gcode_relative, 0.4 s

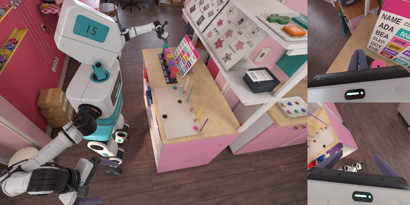R 210 -466 1191, 42 19 -89, -33 -88 -34, 128. L 413 834 1033, 35 46 -82, 79 -61 0, 6. Base. Camera 378 -573 1878, -2 61 -80, 100 9 4

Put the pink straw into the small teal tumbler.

T2 G91 G1 X0.0 Y0.0 Z0.0 A0.0 B0.0 C0.0 S30.3
